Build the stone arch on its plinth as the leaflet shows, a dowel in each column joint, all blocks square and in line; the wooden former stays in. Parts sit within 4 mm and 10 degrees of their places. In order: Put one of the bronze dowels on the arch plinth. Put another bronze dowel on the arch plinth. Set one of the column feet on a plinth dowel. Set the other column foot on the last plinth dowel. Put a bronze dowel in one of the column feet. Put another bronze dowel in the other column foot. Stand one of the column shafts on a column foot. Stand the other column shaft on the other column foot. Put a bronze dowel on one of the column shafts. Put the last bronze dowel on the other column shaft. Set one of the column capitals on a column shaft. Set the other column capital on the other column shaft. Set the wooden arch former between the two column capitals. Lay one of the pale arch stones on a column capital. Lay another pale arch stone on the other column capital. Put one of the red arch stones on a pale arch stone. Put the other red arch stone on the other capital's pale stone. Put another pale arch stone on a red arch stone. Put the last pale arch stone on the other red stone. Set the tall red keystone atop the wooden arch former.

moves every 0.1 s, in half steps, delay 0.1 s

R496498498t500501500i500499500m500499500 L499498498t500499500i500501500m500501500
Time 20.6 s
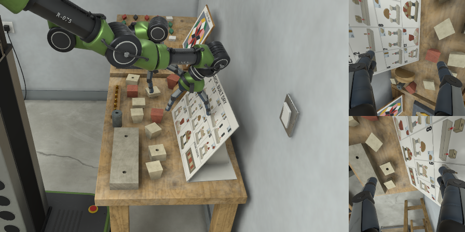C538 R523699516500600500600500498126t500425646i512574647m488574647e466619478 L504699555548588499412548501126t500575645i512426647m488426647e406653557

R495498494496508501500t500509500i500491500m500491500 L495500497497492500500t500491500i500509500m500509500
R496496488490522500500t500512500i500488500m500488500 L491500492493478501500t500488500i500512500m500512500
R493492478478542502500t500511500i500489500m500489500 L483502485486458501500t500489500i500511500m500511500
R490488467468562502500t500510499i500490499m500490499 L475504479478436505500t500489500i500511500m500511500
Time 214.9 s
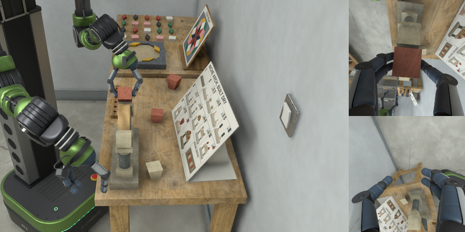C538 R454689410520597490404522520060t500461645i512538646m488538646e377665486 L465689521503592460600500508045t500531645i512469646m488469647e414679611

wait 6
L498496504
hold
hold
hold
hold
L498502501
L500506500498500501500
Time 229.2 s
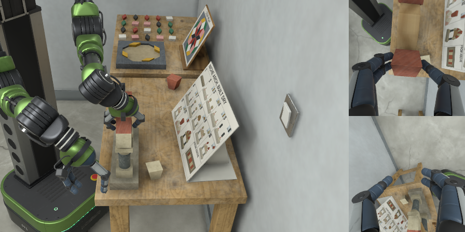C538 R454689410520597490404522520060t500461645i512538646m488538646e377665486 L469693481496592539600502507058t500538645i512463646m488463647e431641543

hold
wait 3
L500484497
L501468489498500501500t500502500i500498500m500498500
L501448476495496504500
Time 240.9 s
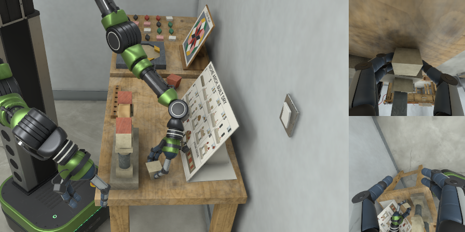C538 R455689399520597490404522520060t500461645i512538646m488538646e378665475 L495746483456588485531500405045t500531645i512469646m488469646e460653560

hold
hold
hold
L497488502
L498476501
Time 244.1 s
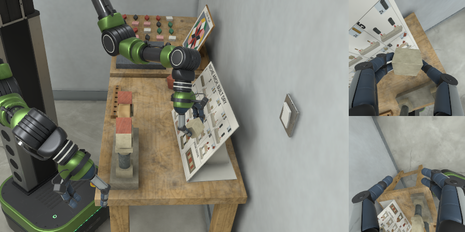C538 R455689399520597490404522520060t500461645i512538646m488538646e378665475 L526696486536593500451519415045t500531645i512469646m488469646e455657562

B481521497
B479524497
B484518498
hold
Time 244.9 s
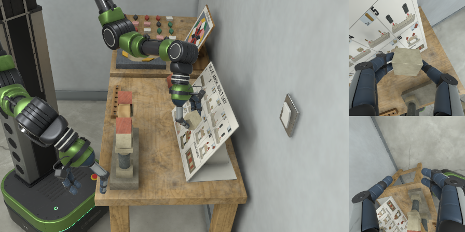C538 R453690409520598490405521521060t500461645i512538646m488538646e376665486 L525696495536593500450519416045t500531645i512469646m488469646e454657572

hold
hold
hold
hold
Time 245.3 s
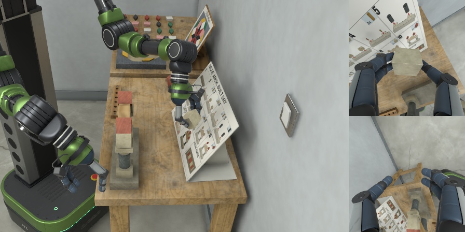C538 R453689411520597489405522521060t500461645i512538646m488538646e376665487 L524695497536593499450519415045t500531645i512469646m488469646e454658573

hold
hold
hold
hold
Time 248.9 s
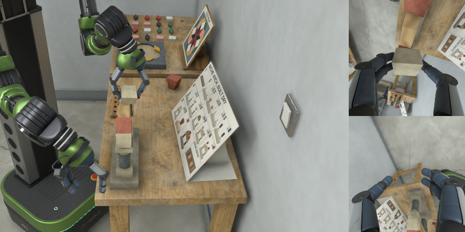C538 R453689410520597490405522521060t500461645i512538646m488538646e376665487 L469671493495599484599507515045t500531645i512469646m488469646e430663567

L481532492527522486500
L492530496
hold
hold
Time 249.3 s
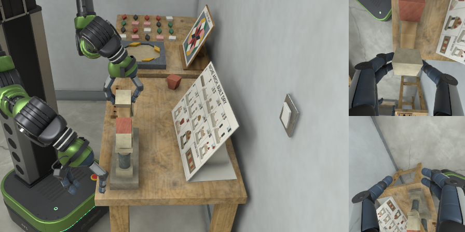C538 R453689410520597490405522521060t500461645i512538646m488538646e376665487 L467676492500600496600500506045t500531645i512469646m488469646e427663565

L500500503
hold
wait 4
L500510500
L502524496501500502500
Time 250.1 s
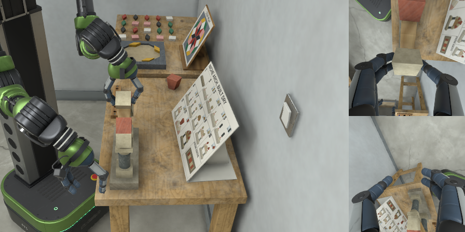C538 R453689410520597490405522521060t500461645i512538646m488538646e376665487 L467676492500600496600500506045t500531645i512469646m488469646e427663566

L502534493
L502534493
L502524496
hold
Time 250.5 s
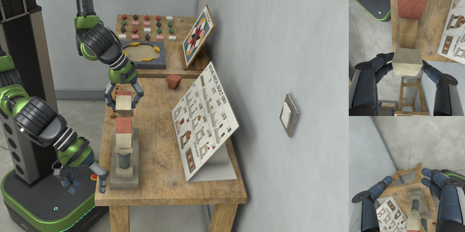C538 R453689410520597490405522521060t500461645i512538646m488538646e376665487 L468680491500600497600500506045t500531645i512469646m488469646e427663566

hold
hold
hold
hold
hold
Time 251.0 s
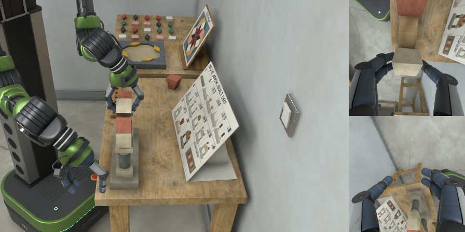C538 R453689410520597490405522521060t500461645i512538646m488538646e376665487 L468682491500600497600500506045t500531645i512469646m488469646e427663566

hold
L500500503
L498502501500498500500
L499506498
L498508497
L498508497
L499510498
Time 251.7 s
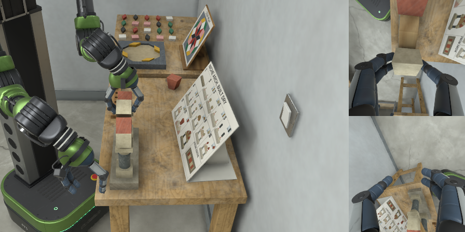C538 R453689410520597490405522521060t500461645i512538646m488538646e376665487 L468684490500600497600501507045t500531645i512469646m488469646e427663566

L500510500
L500512500
L500508500
hold
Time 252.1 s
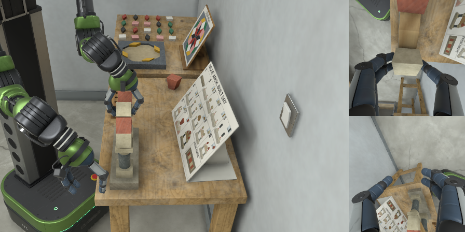C538 R453689410520597490405522521060t500461645i512538646m488538646e376665487 L468686489500600497600501507045t500531645i512469646m488469646e427663566

hold
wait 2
L500502503t500492499i500506499m500506499
Lt500501500i500501500m500501500
Lt500502500i500499500m500499500
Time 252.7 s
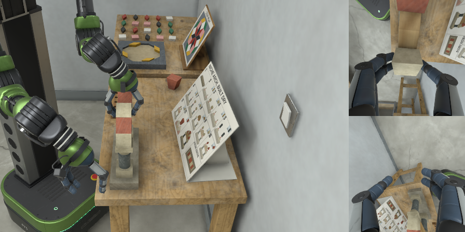C538 R453689410520597490405522521060t500461645i512538646m488538646e376665487 L468686489500600497600500507045t500531645i512469646m488469646e427663566

Lt500503500i500497500m500497500
Lt500503500i500496500m500496500
Lt500506500i500493500m500493500
hold
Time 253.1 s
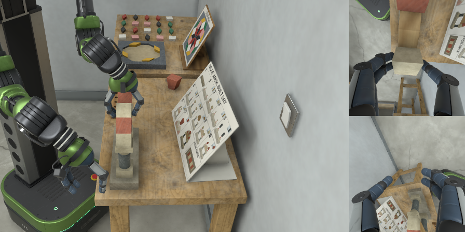C538 R453689410520597490405522521060t500461645i512538646m488538646e376665487 L468686489500600497600501507052t500535645i512466646m488466646e427664566

Li500496500m500496500
hold
hold
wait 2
L500480500
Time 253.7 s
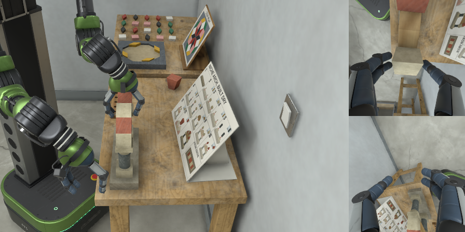C538 R453689410520597490405522521060t500461645i512538646m488538646e376665487 L468686489500600497600501507061t500539645i512461646m488461646e427664566

L502460499500500503500t500502500i500498500m500498500
L509434508499504508500
L523422525497506515500
L546430565496512521500
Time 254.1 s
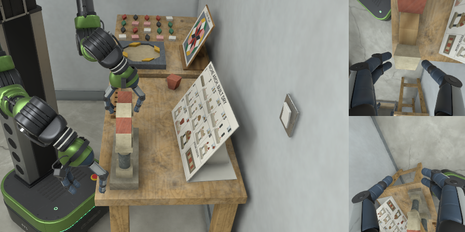C538 R452689410520597490405522521060t500461645i512538646m488538646e376665487 L469679490496600497600504506064t500541645i512460646m488460646e429662564

L568452606496514524500
L584480640499512518500
L589504659503504513500
L590522663506496508500
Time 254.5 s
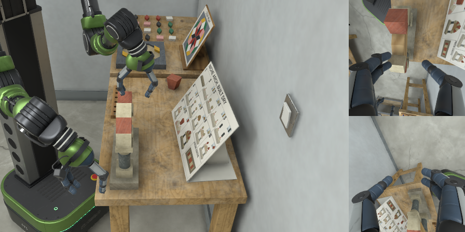C538 R453689410520597490405522521060t500461645i512538646m488538646e376665487 L480674507486599496599514500064t500541645i512460646m488460646e436665572

L587534666508488504500
L586540664511482501500
L584544665511478501500
L584546665512474499500
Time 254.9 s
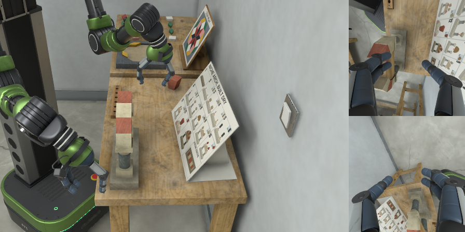C538 R453689410520597490405522521060t500461645i512538646m488538646e376665487 L493679532484599499598516508064t500541645i512460646m488460646e438670585

L583550667512470499500
L583552667510468497500
L581552665509468495500
L581552665508470494500
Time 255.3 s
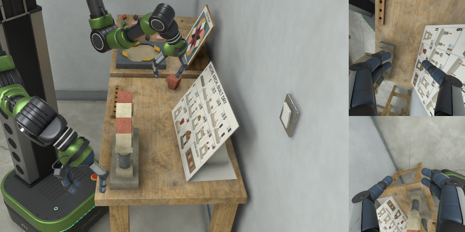C538 R453689410520597490405522521060t500461645i512538646m488538646e376665487 L506687557484599501596515525064t500541645i512460646m488460646e438673597

L580554663508470491500
L580554663507472489500
L580556663506472488500
L582558662503476488500
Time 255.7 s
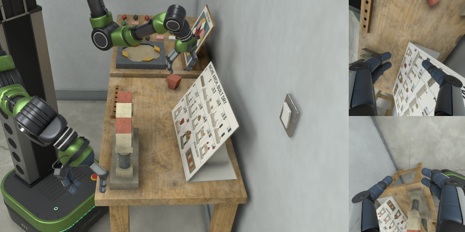C538 R453689410520597490405522521060t500461645i512538646m488538646e376665487 L519695582488599502591510539064t500541645i512460646m488460646e437675605

L582560662502478486500
L583564661502482486500
L584566658500484484500
L584570655500488484500
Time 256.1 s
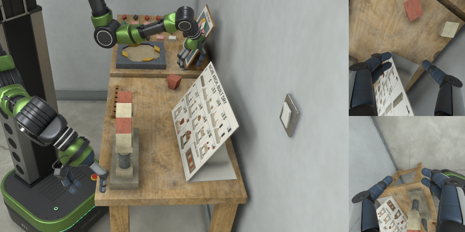C538 R453689411520597490405522521060t500461645i512538646m488538646e376665487 L532705606494600502587505549065t500541645i512460646m488460646e439675611

L584576652499492486500
L583584644497500487500
L580590633497506490500
L567586608498512494500
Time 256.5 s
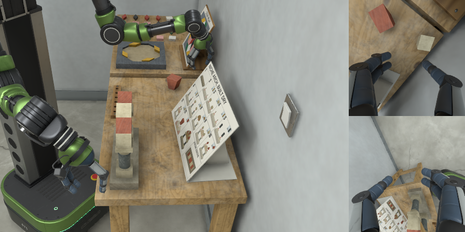C538 R453689411520597490405522521060t500461645i512538646m488538646e376665487 L545717629499600500586501551065t500541645i512460646m488460646e444673617

L553576580500514497500
L534566550500512500500
L520556525500510500500
L509538511
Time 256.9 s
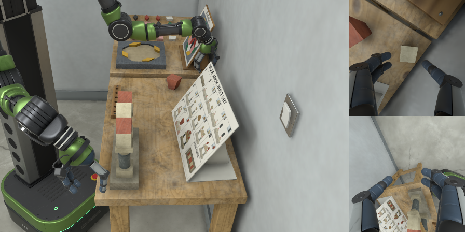C538 R453689411520597490405522521060t500461645i512538646m488538646e376665487 L552729639499600500589501545065t500541645i512460646m488460646e450671621

L502520503
hold
hold
hold
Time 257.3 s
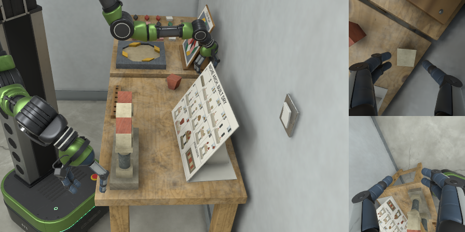C538 R453689411520597490405522521060t500461645i512538646m488538646e376665487 L552732639499600500590501544065t500541645i512460646m488460646e451670621

hold
hold
L499498498
L498498497
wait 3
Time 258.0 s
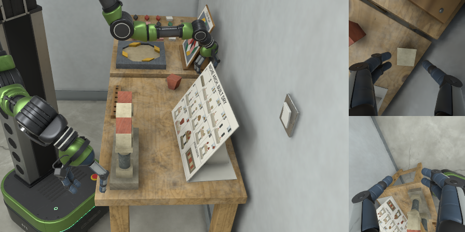C538 R453689411520597490405522521060t500461645i512538646m488538646e376665487 L552732639500600500590501544065t500541645i512460646m488460646e451670621

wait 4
L497516500502500499500t500498500i500501500m500501500
L499534498t500493500i500505500m500505500
L499548498t500498500i500501500m500501500
L497552500t500493500i500506500m500506500
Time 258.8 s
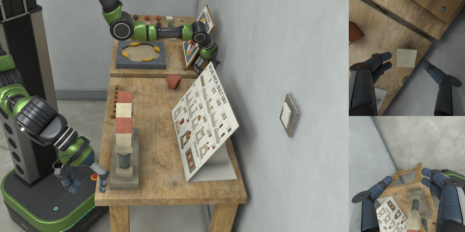C538 R453689411520597490405522521060t500461645i512538646m488538646e376665487 L552736639500600500590500544058t500537645i512462646m488462646e451670621

L497548500t500501500i500501500m500501500
L497542500
L497528500
hold
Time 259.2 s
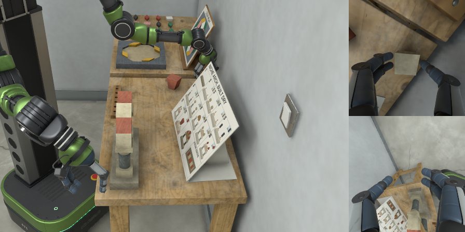C538 R453689411520597490405522521060t500461645i512538646m488538646e376665487 L552743639500600500590500544057t500537645i512463646m488464646e452670621

hold
Lt500496500i500504500m500504500
Lt500495500i500505500m500505500
hold
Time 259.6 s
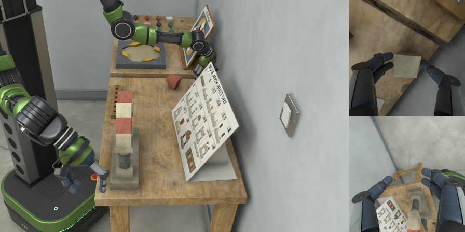C538 R453689411520597490405522521060t500461645i512538646m488538646e376665487 L552743639500600500590500544055t500536645i512465646m488465646e452670621

Lt500495500i500505500m500505500
Lt500495500i500505500m500505500
Lt500501500i500501500m500500501
Lt500495499i500504499m500504499
Lt500489497i500508498m500508498
Lt500484496i500512498m500512497
hold
Lt500485497i500512498m500512498
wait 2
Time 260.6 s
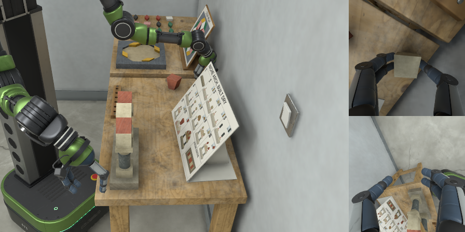C538 R453689411520597490405522521060t500461645i512538646m488538646e376665487 L552743639500600500590500544045t500531645i512469646m488469647e452670621

L498478501m500512497
L496456498
L486428486500494497500
L470408468499490496500
L447392440498484497500
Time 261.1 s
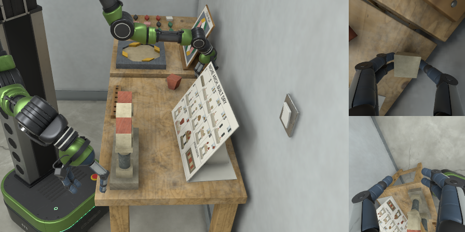C538 R453689411520597490405522521060t500461645i512538646m488538646e376665487 L551737638501600500589499545045t500531645i512469647m488469647e449671620

L427384417496484498500
L414384397493484501500
L405390386490488503500
L400398380488492504500
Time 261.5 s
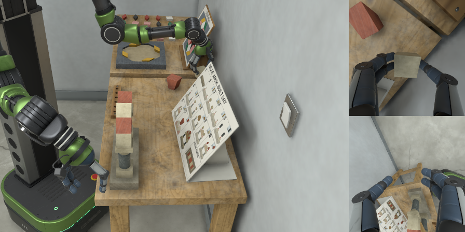C538 R453689411520597490405522521060t500461645i512538646m488538646e376665487 L541720626502600499585499552045t500531645i512469647m488469647e438675616

L399404375485496504500
L399408371484500505500
L399412368482502504500
L401414364480506503500
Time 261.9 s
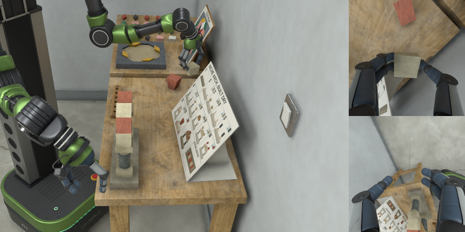C538 R453689411520597490405522521060t500461645i512538646m488538646e376665487 L528708609501600493584503554045t500531645i512469647m488469647e431677614

L404418362478510502500
L407420359477514500500
L409424358475518497500
L409426355473520495500
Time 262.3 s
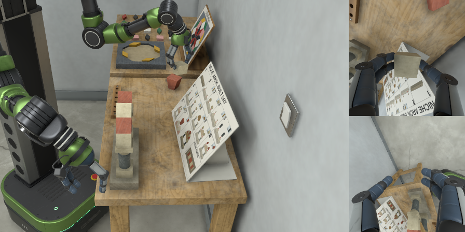C538 R453689411520597490405522521060t500461645i512538646m488538646e376665487 L512694585501598481587509549045t500531645i512469647m488469647e424678611

L411428354472520494500
L412428353471522495500
L414430352469522494500
L413432350468522492500
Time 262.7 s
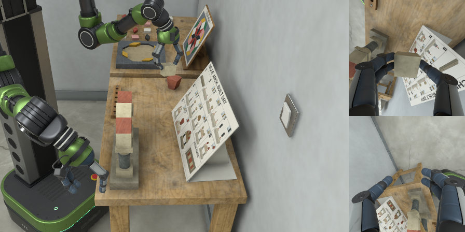C538 R453689410520597490405522521060t500461645i512538646m488538646e376665487 L499683563502595468592511539045t500531645i512469647m488469646e422678609

L411434348468524492500
L408440348470524491500
L407446349473524491500
L403460347479524489500
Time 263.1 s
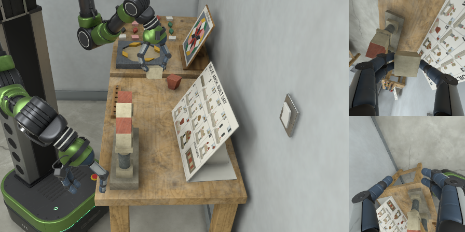C538 R453689410520597490405522521060t500461645i512538646m488538646e376665487 L486673539502589454596511526045t500531645i512469647m488469646e422678606

L401478351486526488500
L404514372503526485500
L412546401518524484500
L437562443520516487500
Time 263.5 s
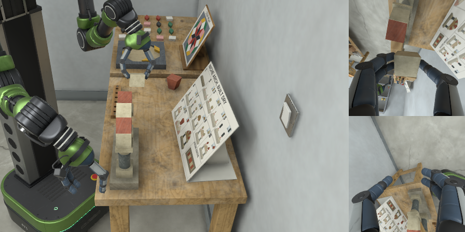C538 R453689410520597490405522521060t500461645i512538646m488538646e376665487 L474670520501586449599507514045t500531645i512469647m488469646e421677601

L463562476514510492500
L485544497
hold
L498508504
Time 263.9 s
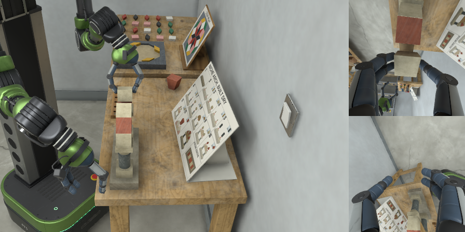C538 R453689410520597490405522521060t500461645i512538646m488538646e376665487 L466680512503590457600500508045t500531645i512469647m488469646e418677601

hold
hold
hold
hold
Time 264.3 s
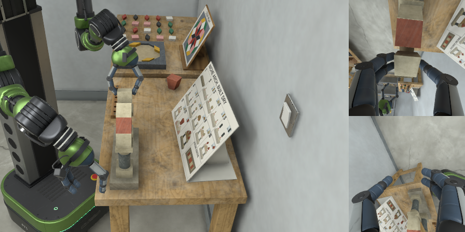C538 R453689410520597490405522521060t500461645i512538646m488538646e376665487 L466681513503590457600500507045t500531645i512469647m488469646e418678602

L498498504
L499498506
L498498507
L499498506
hold
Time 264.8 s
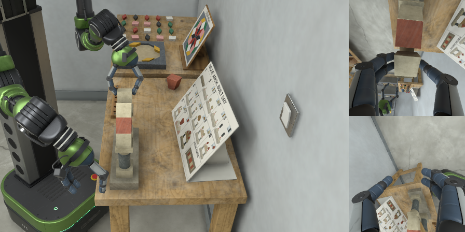C538 R453689410520597490405522521060t500461645i512538646m488538646e376665487 L466681513503590457600500507045t500531645i512469647m488469646e418678602

hold
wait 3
L498498507490500500500
L498496507483500501500
L496496508483502501500
